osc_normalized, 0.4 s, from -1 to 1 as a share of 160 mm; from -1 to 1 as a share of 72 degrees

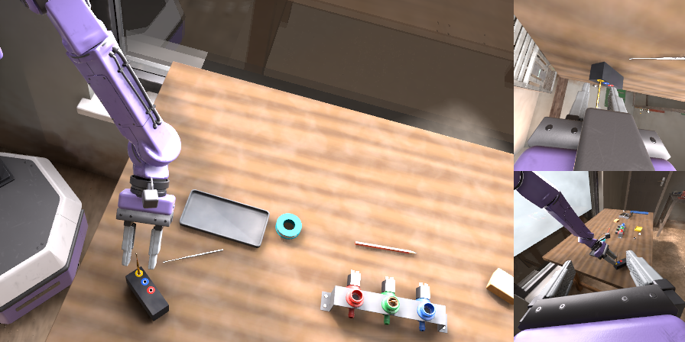R 409 -38 330, 47 83 -31, 88 -45 14, 94. L 609 150 65, 53 -55 -64, 72 69 0, 36. Camera 1015 -63 1102, -35 41 -84, 64 76 11

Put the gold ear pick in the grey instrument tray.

[0.000, 0.000, 0.000, 0.000, 0.000, 0.000, -1.00, 0.001, -0.003, -0.001, 0.000, 0.000, 0.000, 1.00]
